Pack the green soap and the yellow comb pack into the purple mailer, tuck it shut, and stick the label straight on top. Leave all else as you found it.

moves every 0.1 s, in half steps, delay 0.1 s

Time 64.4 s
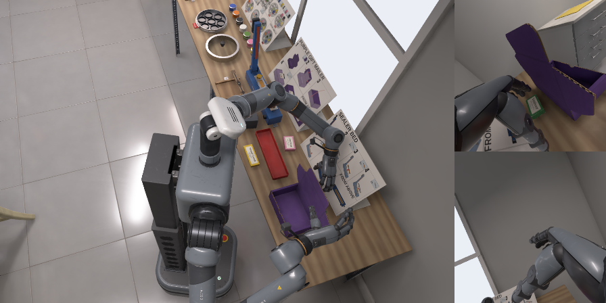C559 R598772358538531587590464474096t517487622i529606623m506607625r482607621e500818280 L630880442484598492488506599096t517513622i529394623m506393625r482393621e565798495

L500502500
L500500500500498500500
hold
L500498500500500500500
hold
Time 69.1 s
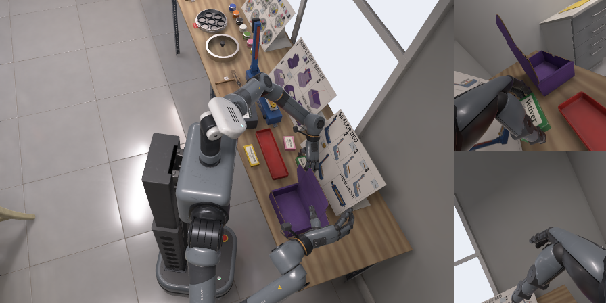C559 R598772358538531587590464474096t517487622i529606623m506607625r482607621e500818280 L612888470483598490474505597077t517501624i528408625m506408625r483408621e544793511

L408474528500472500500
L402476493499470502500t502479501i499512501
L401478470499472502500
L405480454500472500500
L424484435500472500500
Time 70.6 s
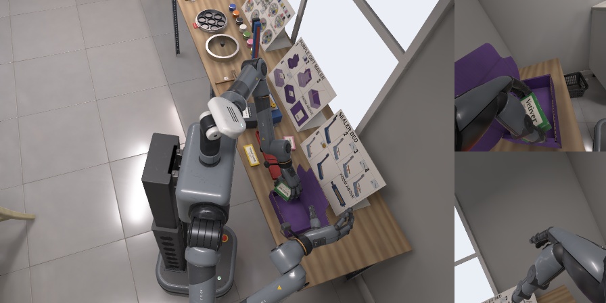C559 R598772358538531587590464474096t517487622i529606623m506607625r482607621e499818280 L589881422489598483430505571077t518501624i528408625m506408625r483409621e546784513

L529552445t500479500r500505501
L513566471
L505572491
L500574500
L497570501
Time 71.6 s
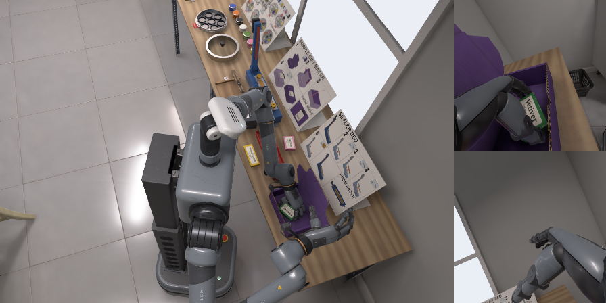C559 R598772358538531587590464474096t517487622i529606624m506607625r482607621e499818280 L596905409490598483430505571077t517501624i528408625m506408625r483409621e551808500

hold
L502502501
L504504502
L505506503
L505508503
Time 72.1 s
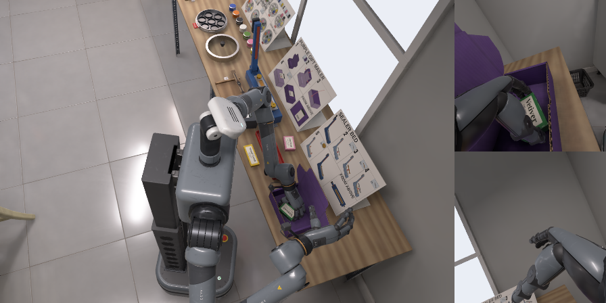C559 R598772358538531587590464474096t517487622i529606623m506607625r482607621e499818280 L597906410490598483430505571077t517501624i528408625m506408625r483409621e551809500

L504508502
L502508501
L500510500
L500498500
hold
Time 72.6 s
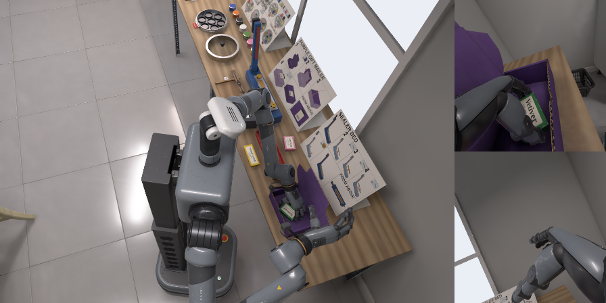C559 R598772358538531587590464474096t517487622i529606623m506607625r482607621e499818280 L597907410490598483430505571077t517501624i528408625m506408625r483409621e551810499

hold
hold
hold
hold
L500500500t500481501i499511501m500504500r500503500
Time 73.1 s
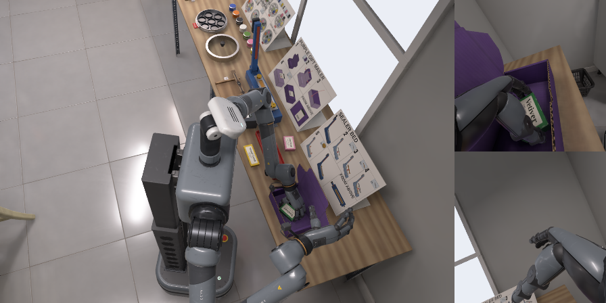C559 R598772358538531587590464474096t517487622i529606623m506607625r482607621e499818280 L598907410490598483430505571077t517501624i528408625m506408625r483409621e551810499

Lt500491501i500505500m500502500r500501500
L500500500t500501500i500499500m500499500r500499500
hold
Lt500501500i500498500m500498500r500498500
Lt500502500i500498500m500498500r500498500
Lt500503500i500497500m500496500r500497500
Lm500497500r500497500
Lt500501500i500498500m500496500r500496500
Lt500499500
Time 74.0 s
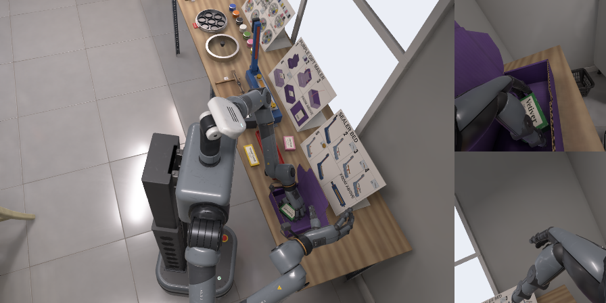C559 R598772358538531587590464474096t517487622i529606623m506607625r482607621e499818280 L598907410490598483430505571087t517507623i528403625m506403625r483404621e551810499

Li500499500r500498500
Li500499500r500499500
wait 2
L500470500
L500438500
L497420501500494500500
L492416502502488501500
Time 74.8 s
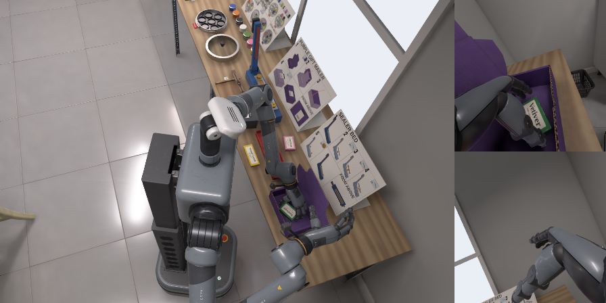C559 R598772358538531587590464474096t517487622i529606623m506607625r482607621e499818280 L598898410490598483429505570088t517505623i528402625m506401625r483402621e553802503

L485422510504480502500
L481436519504474500500
L481460526504470500500e473476524
L484478530504468500500e474488518
L484490534506466501500
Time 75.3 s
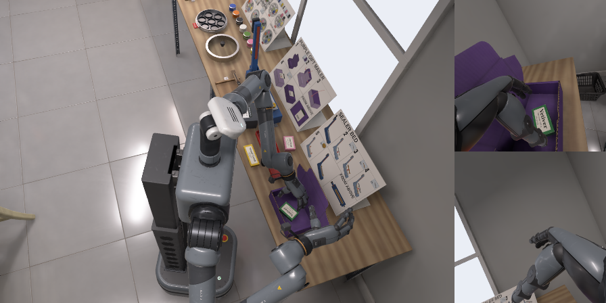C559 R598772358538531587590464474096t517487622i529606623m506607625r482607621e499818280 L593881415494599484415503552088t517505623i528402625m506401625r483402621e547793510

L483494536506466501500
L482494538506466501500
L482494538504466500500
L484494539504466500500
L486494535506468501500
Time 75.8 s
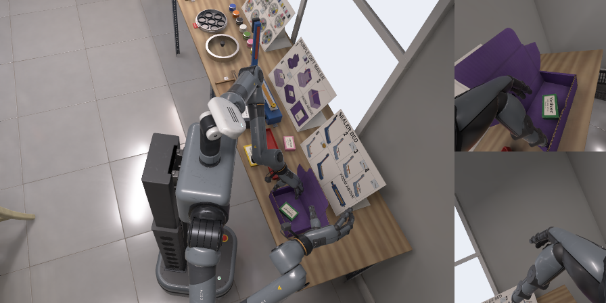C559 R598772358538531587590464474096t517487622i529606623m506607625r482607621e499818280 L589880424497599487403501525088t517505623i528402625m506401625r483402621e540792513

L490496519504480500500
hold
L500500500
hold
B500500501
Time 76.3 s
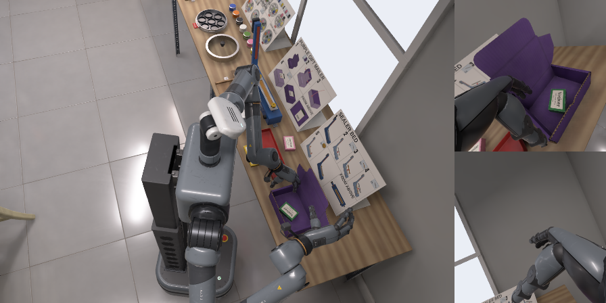C559 R598772358538531587590464474096t517487622i529606623m506607625r482607621e499818280 L587879429499599489400500509088t517505623i528402625m506401625r483402621e538792514

B498500509
B495500523
B491500540
R497498505 L495500504 B489499554
B487499564
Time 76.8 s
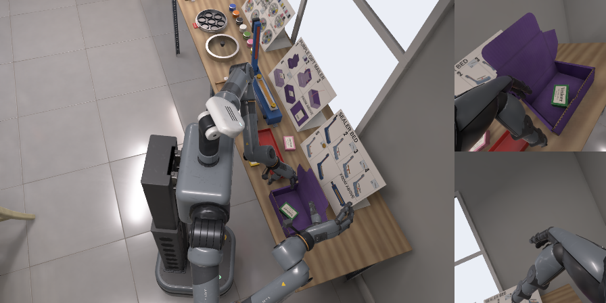C559 R599772367530531590591464481096t517487622i529606623m506607625r482607621e508818282 L582879437500599490400500502088t517505623i528402625m506401625r483402621e521792519

B485499568
R499500502 L500500500 B485499567
B486499564
B488499556
B491499544
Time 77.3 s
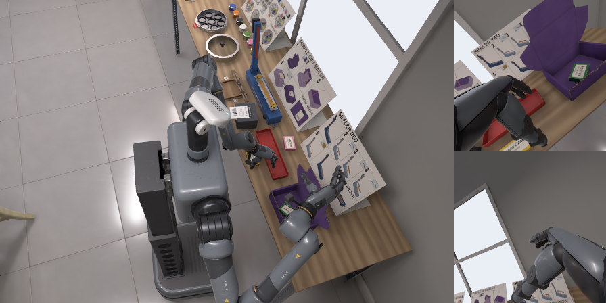C559 R594772393509531595593464503096t517487622i529606623m506607625r482607621e525818289 L562879458502599490402500479088t517505623i528402625m506401625r483402621e489792523

R501500498 B494500529
R504502497 B497500513
R505502496 L504500497
hold
hold
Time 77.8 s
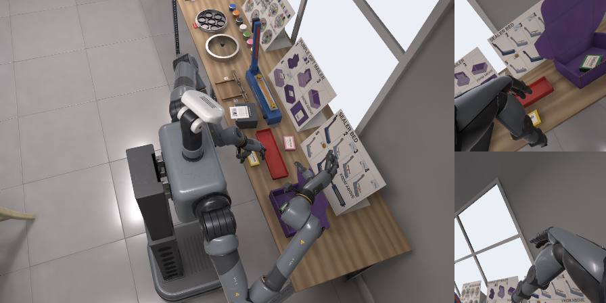C559 R591772404500531595592464512096t517487622i529606623m506607625r482607621e532818293 L553879465504599490405500469088t517505623i528402625m506401625r483402621e473792523

L500500500
R497498501
hold
hold
hold
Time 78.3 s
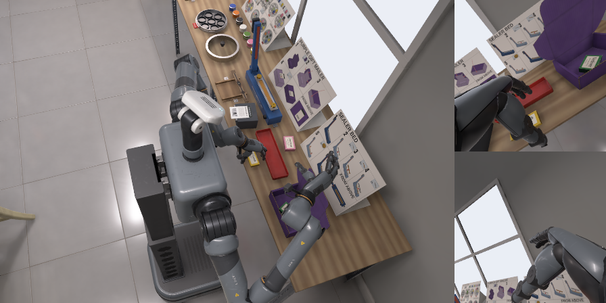C559 R591772403500531595593464512096t517487622i529606623m506607625r482607621e532818293 L553879465503599490405500469088t517505623i528402625m506401625r483402621e474792523

L505518530500502500500t500494501i500503500m500504500r500503500
L511538560500506500500i499509500m500505500r500504500
L513546573500506500500t500495500i500503500
L512544572500506500500t500497500i500502500m500505500r500504500
L512544572500506500500t500498500i500502500m500505500r500504500
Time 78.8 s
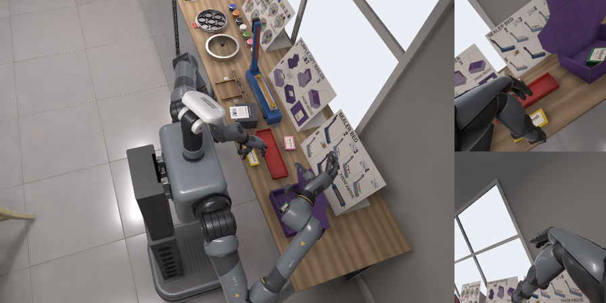C559 R591772403500531595593464512096t517487622i529606623m506607625r482607621e532818293 L555885475503599490404500473077t517500624i528408625m506405625r483405621e472791523

L511540565500506500500t500497500r500504500
L506524540
Li500499500
Lt500491500i500503500m500503500
Lt500499500i500499500m500501500
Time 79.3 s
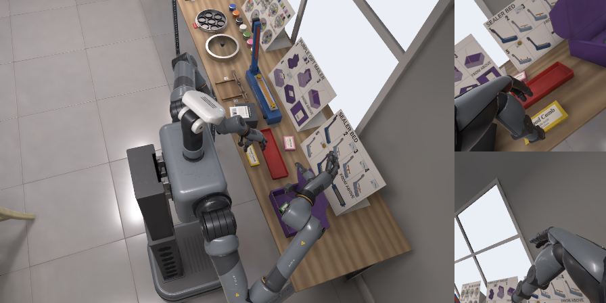C559 R591772403500531595593464512096t517487622i529606623m506607625r482607621e532818293 L557894488502599490403500476070t517496624i528409625m506410625r484409621e471791523

Lt500492500i500504500m500502500
Lt500504500i500499500m500498500
L501516498i500501500m500499500r500501500
L500546496e509536491
L499556493e509544487
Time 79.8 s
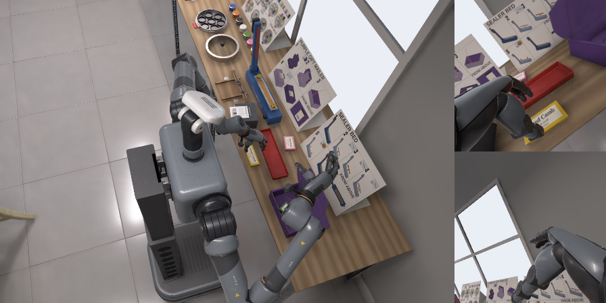C559 R591772403500531595593464512096t517487622i529606623m506607625r482607621e532818293 L557896488502599490403500476067t517495624i527411625m506411625r484410621e472794522

L500544496e507536488
L500534500e503526490
L498532499e500526491
L498522499e499518493
L496522500e503512495
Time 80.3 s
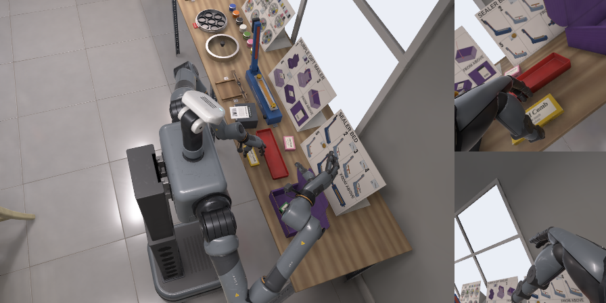C559 R591772403500531595592464512096t517487622i529606623m506607625r482607621e532818293 L558905487503599491403501476068t517496624i527411625m506412624r484410621e473801520

L501516503498500504500e505506498
hold
L500498500
hold
hold
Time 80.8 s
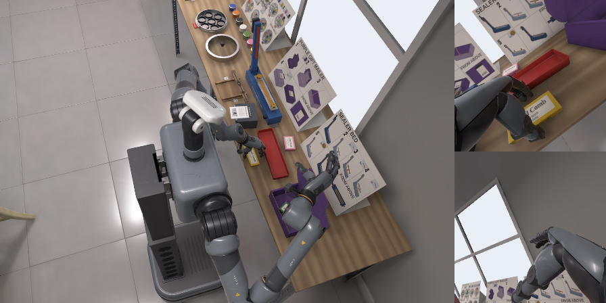C559 R592772403500531595593464512096t517487622i529606623m506607625r482607621e532818293 L557908487503599490403500476068t517496624i527411625m506411625r484410621e473803520

Lt500497500i500503500m500506500r500505500
Lt500491500i499508500m500511500r501510500
Lt500490500i499509500m500512500r501511500
Lt500491500i499509500m500512500r501511500
Lt500491500i499511500m500512500r501512500
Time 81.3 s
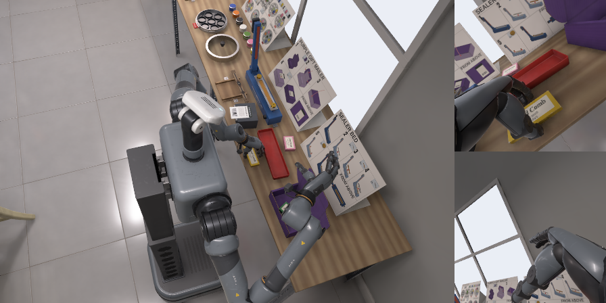C559 R592772403500531595593464512096t517487622i529606623m506607625r482607621e532818293 L557908487502599490403500476051t517488624i527419625m506422625r484420621e473803520

Lt500491500i499513500m500505500r501511500
Lt500497499i500501499m500500499r500504499
Lt501488498i500503498m500501498
Lt501479496i500506498m500503498r500499499
Lt501479496i499509498m500505498r500502499
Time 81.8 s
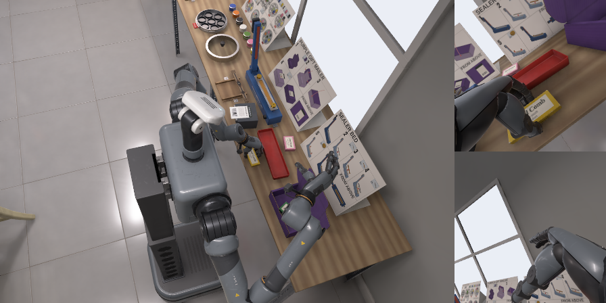C559 R591772403500531595593464512096t517487622i529606623m506607625r482607621e532818293 L557908487502599490403500476044t517485624i526424625m506426624r485428621e473802520

Lt501478496i499513498m500509499
Lm500510498
hold
hold
Rt500502501i500498501m500497500r500497500 L498470499
Rt500508502i499492501m500492500r501492500 L497438496
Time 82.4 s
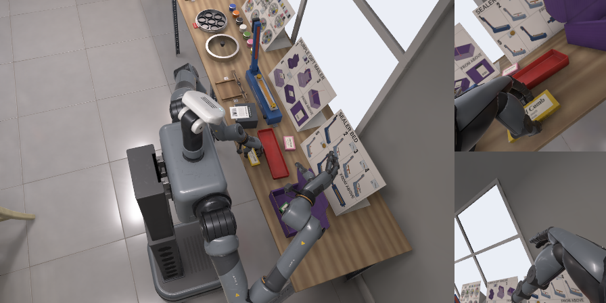C559 R591772403500531595593464512096t517488622i529606624m506606625r482606621e532818293 L557906487502599490403500476042t517484624i526425625m506426625r485428621e473801520

Rt500511501i499489501m500488500r501488500 L504428488
Rt500510501i499488500m500488500r501489500 L511432474500498500500
Rt500511500i499489500m500488500r501488500 L528446451500494500500e528486506
Rt500512500i499488500m500488500r501488500 L546460431500492500500
Rt500512500i499488500m500488500r501488500 L553466422502492501500
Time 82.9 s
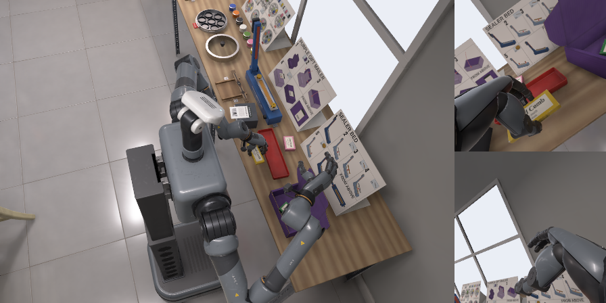C559 R591772403500531595593464512071t517502624i527589625m506590625r484590621e532818293 L561890479503599490404501473042t517484624i526425625m506426625r485428621e475793523

Rt500512500i499488500m500488500r501488500 L554468420501492503500
Rt500511500i499489500m500488500r501488500 L553468417500492500500
Rt500510500i500495500m500495500r500495500 L552470419500492500500e567542472
Rt500502500i500496500m500495500r500495500 L550476418500494500500e572540466
Rt500502500r500498500 L551482416e573542457
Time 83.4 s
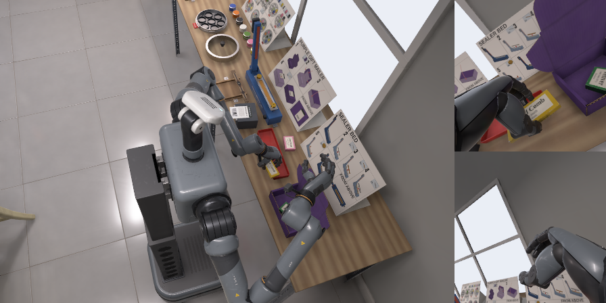C559 R591772403500531595593464512039t517519624i526574625m506575625r485574621e532818293 L577882454503599490406500465042t517484624i526425625m506426625r485428621e495807516

Rt500502500i500497500m500499500 L550490414e569542451
Rt501514497i499492498m500496499 L547494412e569538444
Rt500502500i500499500m500499500 L546498409501502498500e567534438
Ri500502500 L545498411e565530433
L547498412500502500500e562524431
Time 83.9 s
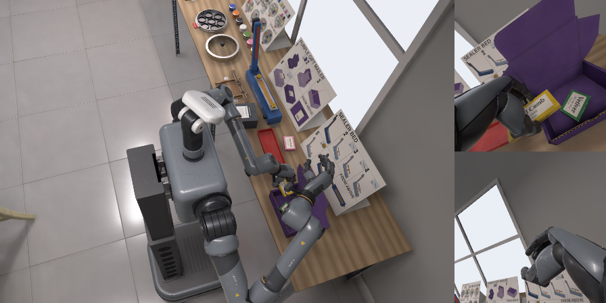C559 R591772403500531595593464512030t517524623i526570624m506571624r485572621e532818293 L591880430503599490406500466042t517484624i526425625m506426625r485428621e514817499

Rm500501500 L546502413500502500500e558518429
L541512418e550516427
L536528428501502498500
L523546456
L508562481498502499500
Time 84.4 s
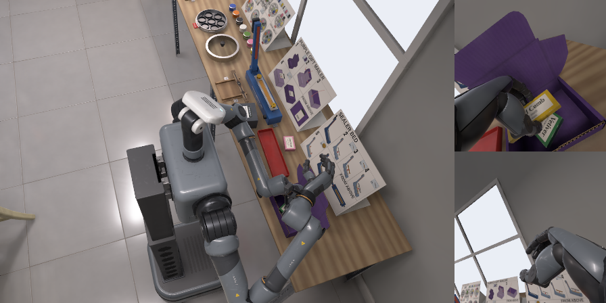C559 R592772403500531595593464512034t517522624i526572624m506572624r485572621e532818293 L601885410503600491406500467042t517484624i526425625m506426625r485428621e525821483

L499570497
L498566504e492516480
L498542504e497506489
Le499502497
hold
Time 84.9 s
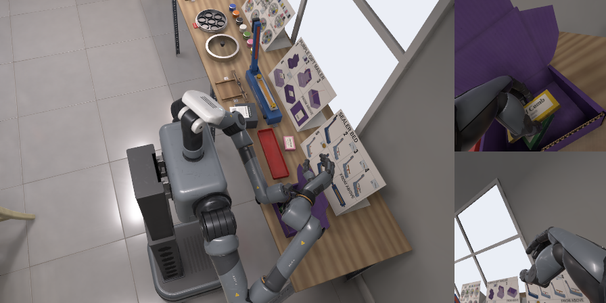C559 R591772403500531595593464512034t517522624i526572624m506572624r485572621e532818293 L601899409503599490405500468042t517484624i526425625m506426625r485428621e525825476

L499500502
hold
hold
L500502500
L500506500
L500510500
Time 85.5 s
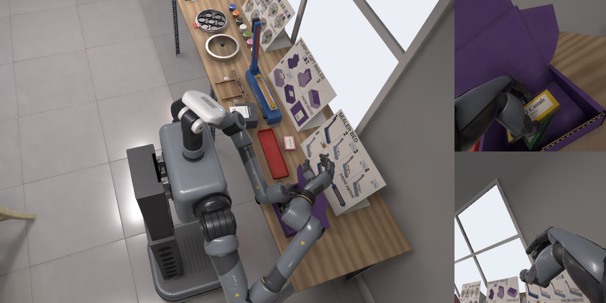C559 R591772403500531595593464512034t517522624i526572624m506572624r485572621e532818293 L601900409503599490405500468042t517484624i526425625m506426625r485428621e524825476

L500510500
L500510500
L500510500
L500500500
hold
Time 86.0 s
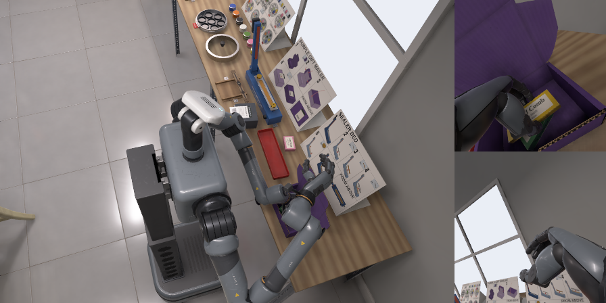C559 R591772403500531595592464512034t517522624i526572624m506572624r485572621e532818293 L601902409503599490405500468042t517484624i526425625m506427625r485428621e524826475

L500500500
hold
hold
hold
Lt501482497i499510498m500507498r500501500
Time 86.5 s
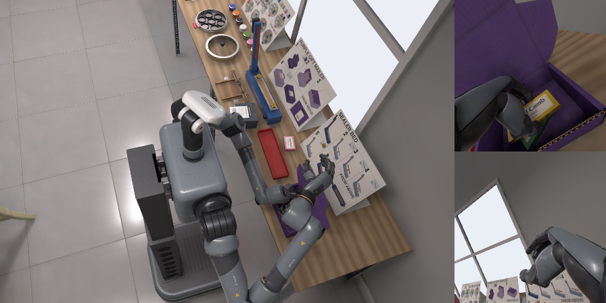C559 R591772403500531595593464512034t517522624i526572624m506572624r485572621e532818293 L601902409503599490405500468042t517484624i526425625m506427625r485428621e524826475

Lt500492499i500504499m500503499
Lt500501500i500499500m500499500r500499500
Lt500501500r500499500
Lt500501500i500498500m500498500r500498500
Lt500501500i500498500m500498500r500497500
Lt500504500i500495500m500495500r500495500
Lt500504500m500494500r499493500
Lt500502500
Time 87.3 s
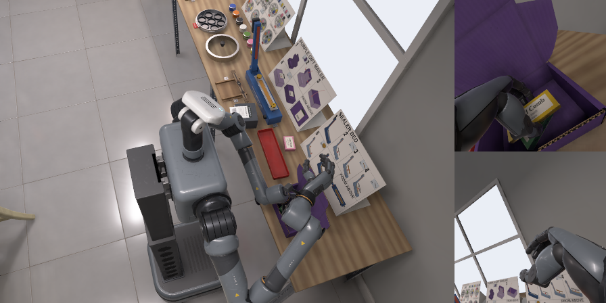C559 R591772403500531595593464512034t517522624i526572624m506572624r485572621e532818293 L601902409503599490405500468051t517489624i527420625m506422625r485423621e524826475

Lt500499500
Lr500498500
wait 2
L498456499
L495412502
L489402517498500499500e501472550
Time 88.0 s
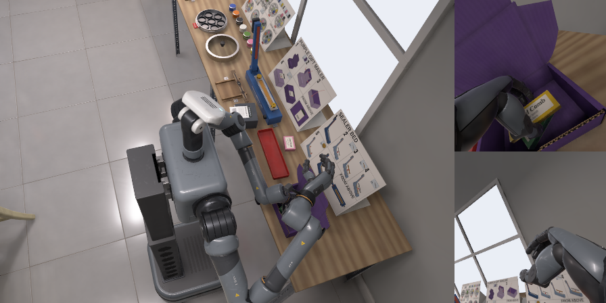C559 R592772403500531595593464512034t517522624i526572624m506572624r485572621e532818293 L601895409503599490405500468054t517489624i527419625m506418625r484418621e524824479

L483412536494500499500e488470566
L477434565486500497500e462474584
L470454586482502495500e437474598
L465466595480502494500e423468597
L464470597480502494500e416460589
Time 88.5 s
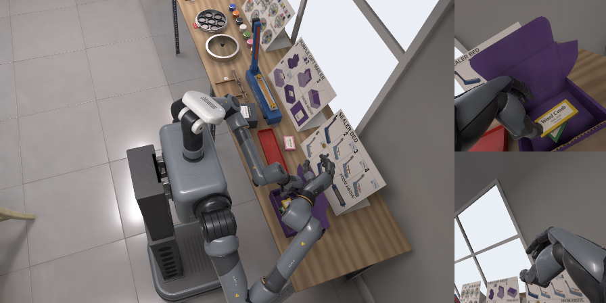C559 R592772403500531595593464512034t517522624i526572624m506572624r485572621e531818293 L596877422506598481405500468054t517489624i527419625m506418625r484418621e516818496

L466470598480500494500e411452582
L466470593480500494500e412444571
L466470593480502494500
L467470596480502494500
L467470596480500494500
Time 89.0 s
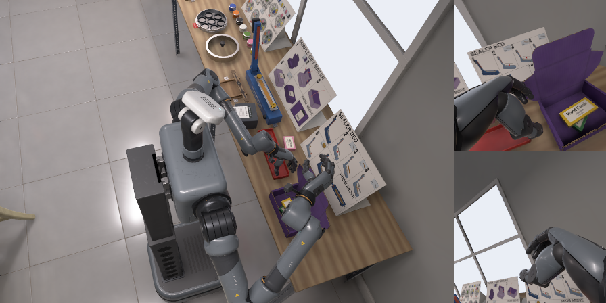C559 R591772403500531595593464512034t517522624i526572624m506572624r485572621e532818293 L587868447512592464405501470054t517489624i527419625m506418625r484418621e492804518

L468472590482500495500
L481484553488502498500
L495496518
hold
hold
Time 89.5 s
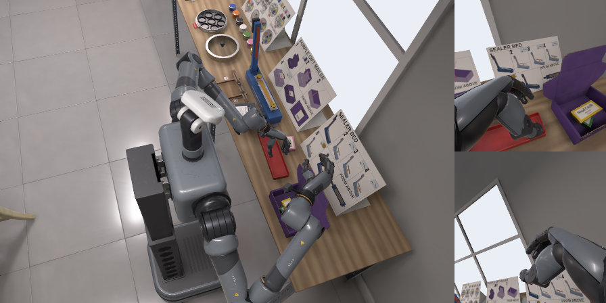C559 R591772404500531595592464512034t517522624i526572624m506572624r485572621e532818293 L581862465515586452404500471054t517489624i527419625m506418625r484418621e477790524

L501500498
hold
R497498501
R496494503504498505500
R495486504514496512500e501500503
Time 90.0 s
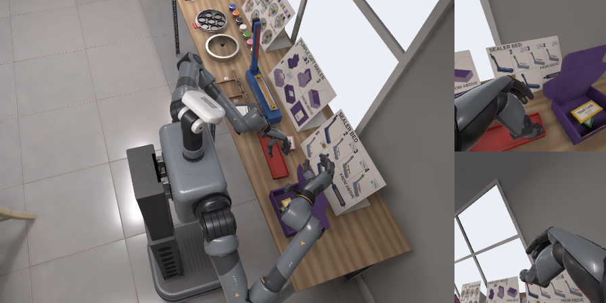C559 R591772403500530595593464512034t517522624i526572624m506572624r485572621e532818293 L581863465514587452404500471054t517489624i527419625m506418625r484418621e478790524

R493478505524494519500e501500503
R487468507532490526500e503502504
R486458506540486535500e506504506
R489448503549484544500e507506508
R494442499556480552500e508506511
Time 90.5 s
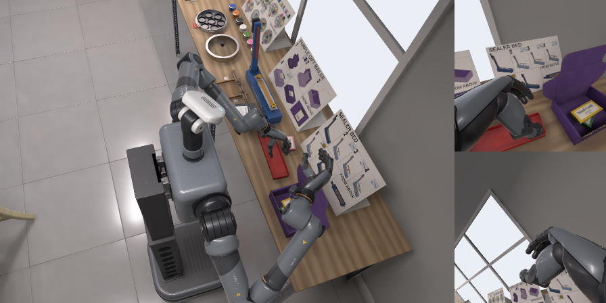C559 R588764405488505599597481512034t517521624i526572624m506572624r485572621e533819294 L581863465514587452404500471054t517489624i527419625m506418625r484418621e478790524

R500438491563476561500e508506511
R509438482569474571500e508508511
R521440473572470577500e510510512
R538448466578466584500e511510513
R555464461581464591500e512508516
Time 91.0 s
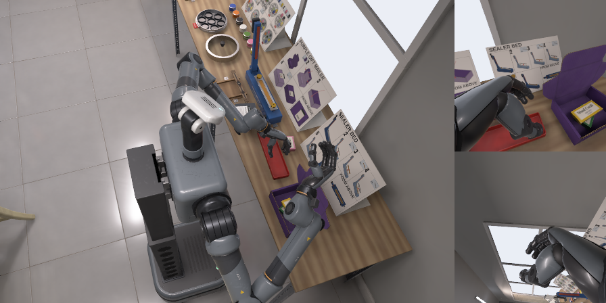C559 R591743400488432572585530543034t517521624i526572624m506572624r485572621e536821297 L581863465514587452404500471054t517489624i527419625m506418625r484418621e478790524

R572482459583462599500
R584504461584462601500e512508516
R591530465587462605500e512508516
R593556475589464606500e512506516
R591582487588466608500e513504514
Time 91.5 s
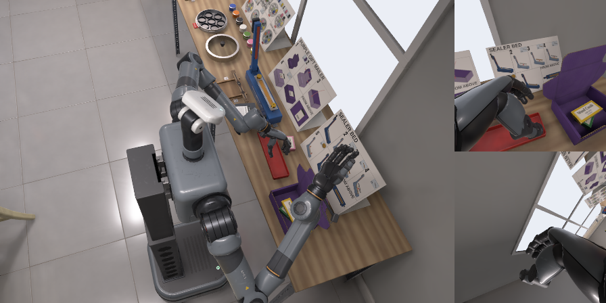C559 R612742388548413514531531590034t517521624i526572624m506572624r485572621e539823301 L581863465514587452404500471054t517489624i527419625m506418625r484418621e478790524

R583602501586470607500e515504515
R570620512584476606500e515504515
R553632524581482607500e515504515
R538636531578490605500e516502517
R521636538573498602500e516502520
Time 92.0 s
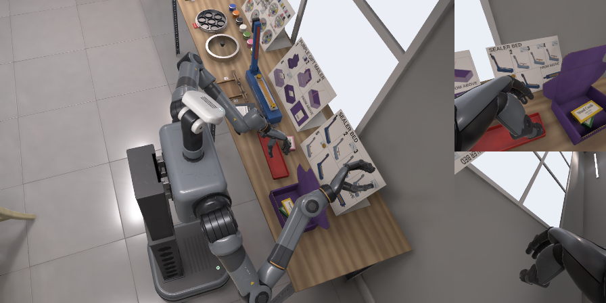C559 R635774388600498491508463593034t517521624i526572624m506572624r485572621e542825306 L581863465514587452404500471054t517489624i527419625m506418625r484418621e478790524

R504632543566504598500e518504521
R491626547559510593500e518506526
R483614550551516588500e521504529
R474598549540518582500e525504534
R467586550532518576500e524504535
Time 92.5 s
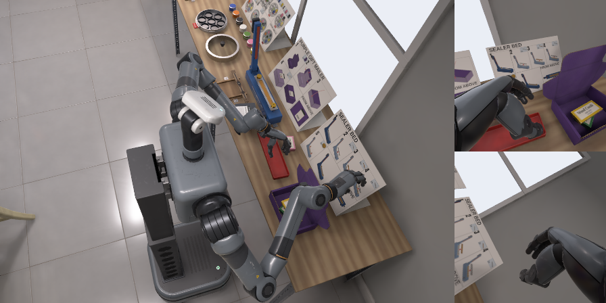C559 R634816402555582512566448554034t517521624i526572624m506572624r485572621e549827315 L581863465514587452404500471054t517489624i527419625m506418625r484418621e478790524

R463568548526518566500e524502535
R464552542517516557500e521500534
R468540535510514546500e518500530
R472528528506510535500e515500524
R479518518504508522500e509500516
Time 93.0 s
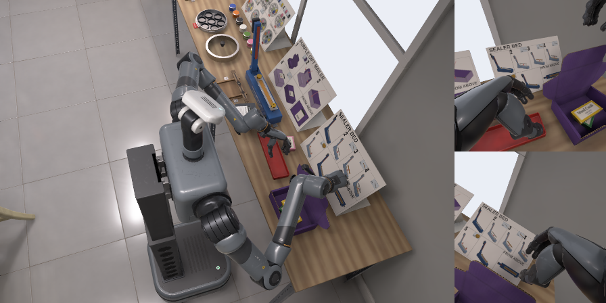C559 R622833414508597524593484534034t517521624i526572624m506572624r485572621e554827323 L581863465514587452404500471054t517489624i527419625m506418625r484418621e478790524

R488510510502504513500
hold
hold
hold
hold
R496518500
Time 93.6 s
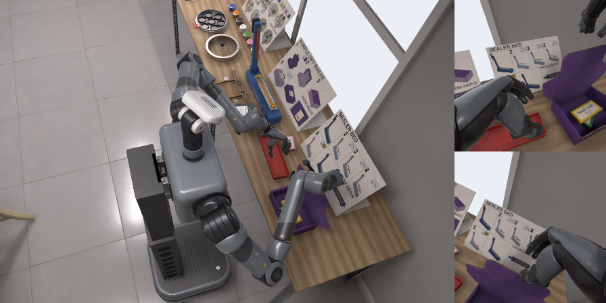C559 R620835416500597526594491532034t517521624i526572624m506572624r485572621e554827325 L581863465514587452404500471054t517489624i527419625m506418625r484418621e478790524

R492538498
R492546498
R492544498
R490544497
R492542498
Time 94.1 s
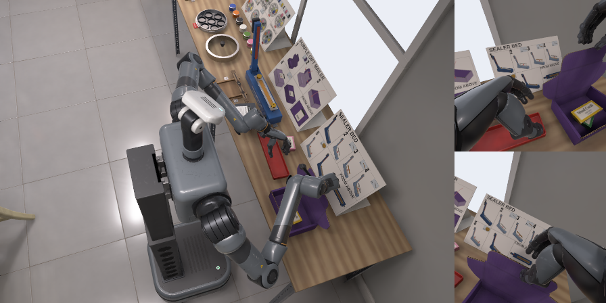C559 R618844416501597526594491532034t517521624i526572624m506572624r485572621e550830323 L581863465514587452404500471054t517489624i527419625m506418625r484418621e478790524

R496526500
R497508501500498500500
hold
hold
Rt500504500i500498500m500497500r500497500
